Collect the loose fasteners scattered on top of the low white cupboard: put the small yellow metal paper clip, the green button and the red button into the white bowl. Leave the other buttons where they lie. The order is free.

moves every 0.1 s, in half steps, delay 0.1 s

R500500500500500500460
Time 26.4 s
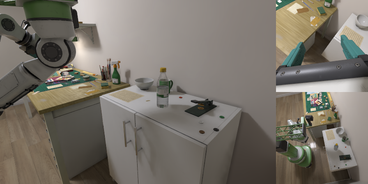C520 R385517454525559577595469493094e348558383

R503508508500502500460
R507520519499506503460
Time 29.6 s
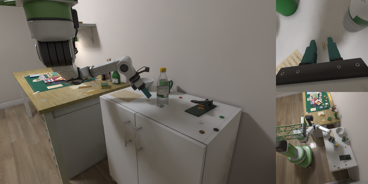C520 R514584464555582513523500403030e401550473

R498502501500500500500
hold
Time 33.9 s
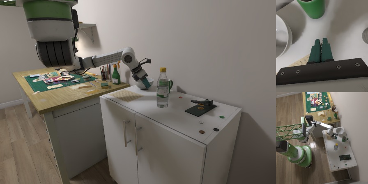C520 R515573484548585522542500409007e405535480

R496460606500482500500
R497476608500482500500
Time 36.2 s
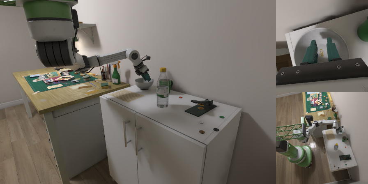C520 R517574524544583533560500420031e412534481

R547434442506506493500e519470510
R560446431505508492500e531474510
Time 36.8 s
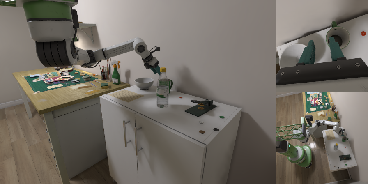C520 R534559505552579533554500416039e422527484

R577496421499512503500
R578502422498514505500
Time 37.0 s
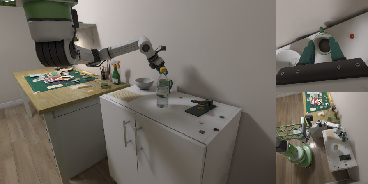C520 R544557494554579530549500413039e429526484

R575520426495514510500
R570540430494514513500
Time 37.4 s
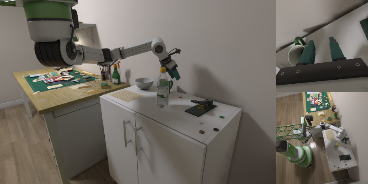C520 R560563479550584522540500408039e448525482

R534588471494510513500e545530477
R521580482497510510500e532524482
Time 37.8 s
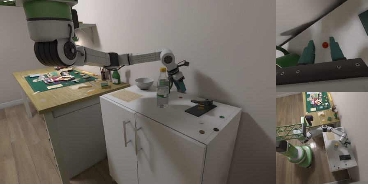C520 R567581474543589515533500405039e459531477

R502520499
hold
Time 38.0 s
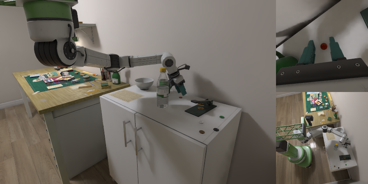C520 R567585473543589514532500405039e460533476

hold
hold
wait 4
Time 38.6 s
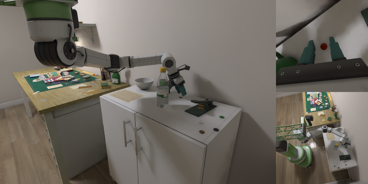C520 R567585473543589514532500405039e460533476

R499510498
R499522496
R499524498
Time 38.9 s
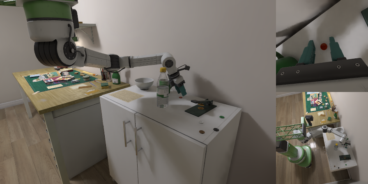C520 R567586473543589515532500405039e460534476

R499516498
R501508497
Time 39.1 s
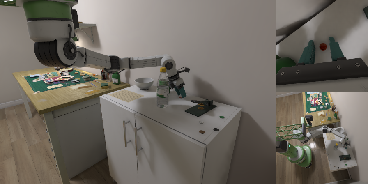C520 R567589473543589515532500405039e460535475

hold
hold
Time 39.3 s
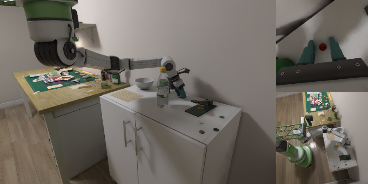C520 R567590473543589515532500405039e460536475

R500500500500500500461
hold
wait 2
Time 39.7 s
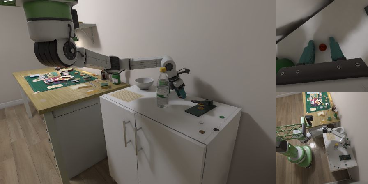C520 R567590473543589514532500405039e460536475

hold
hold
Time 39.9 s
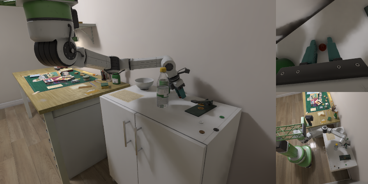C520 R567590472543589514532500405024e460536475

hold
hold
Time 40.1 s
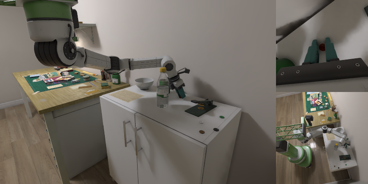C520 R567590473543589514532500405021e460536475

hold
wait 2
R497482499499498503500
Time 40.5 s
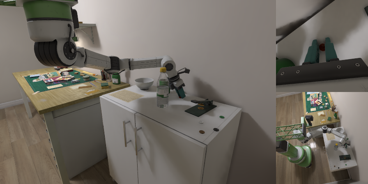C520 R567590473543589514532500405020e460536475

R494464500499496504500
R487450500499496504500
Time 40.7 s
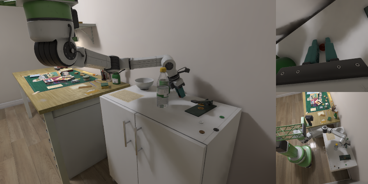C520 R567587473542590514533500406020e460535475

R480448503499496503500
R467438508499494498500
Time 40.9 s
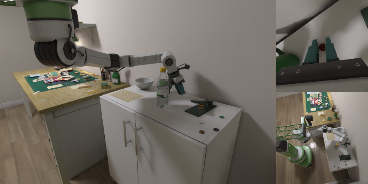C520 R565582473540590515534500406021e460533476

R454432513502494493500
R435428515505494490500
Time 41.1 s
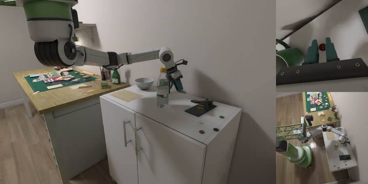C520 R563577473541590516536500407021e457530478

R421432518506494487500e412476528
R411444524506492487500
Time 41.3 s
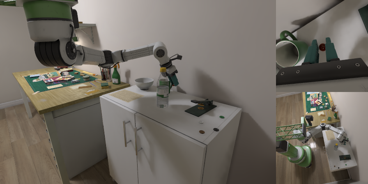C520 R556570475544588518538500407022e450528481

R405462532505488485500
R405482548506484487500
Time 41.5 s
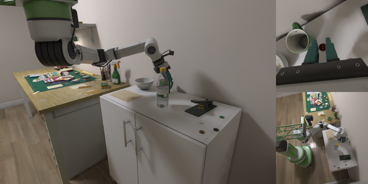C520 R547563477548585522540500409022e439526483

R410494563505480490500
R423504579502478495500
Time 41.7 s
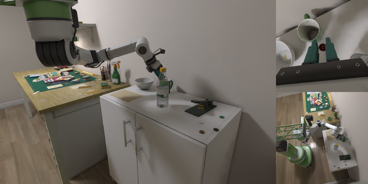C520 R534561484551581528547500412021e427527484

R436508594500476500500
R448514602498474505500
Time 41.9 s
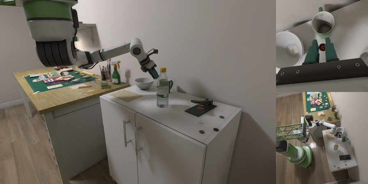C520 R526562493550580532554500416020e417529483

R455518604495472508500
R462530599493472509500
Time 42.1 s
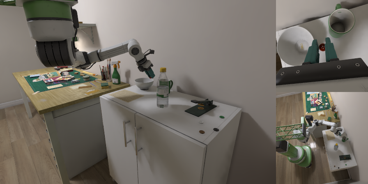C520 R521563504545582536562500422020e413529483

R468544593491472510500
R477556572493474509500
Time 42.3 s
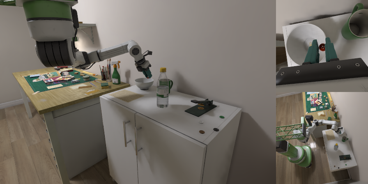C520 R518566512540584537568500427020e413529483

R486560550494476507500
R494556530497480503500
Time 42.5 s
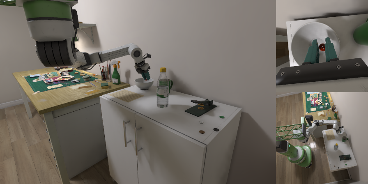C520 R515573521532587538576500436020e415530483

R499550520499484503500
R502544510499488503500e516512498
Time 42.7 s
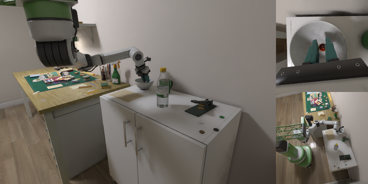C520 R514579524528588539581500441020e417532482

R503536508498492501510e513508500
R501518504500496500507
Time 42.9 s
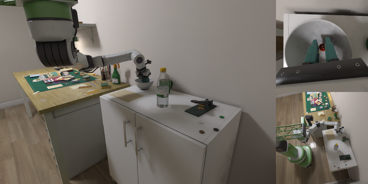C520 R514584525526588539583500444020e418534482

R500506500500498500500
hold
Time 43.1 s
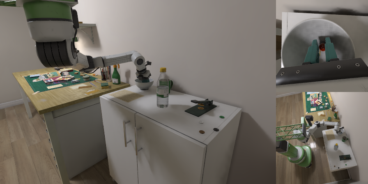C520 R515586526526588539584500445020e419535482

hold
hold
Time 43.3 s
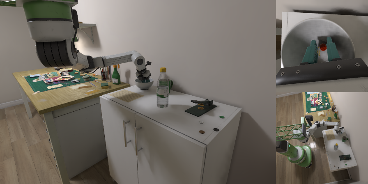C520 R514586526525588539584500446027e419535482

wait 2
R500496500
R500488500e500488500
